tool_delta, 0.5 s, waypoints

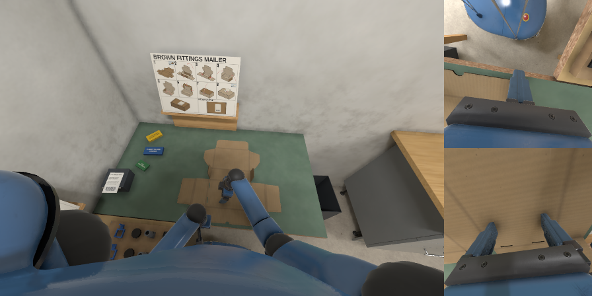R 4 898 327, -26 97 2, -8 0 -100, 86. L -97 885 162, 0 100 0, -100 0 8, 0. Base. Head 8 55. Camera 916, 0 82 57, 100 0 0

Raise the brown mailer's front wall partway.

R502500505500500501500 L498501500500500500500 B500500500 E500500
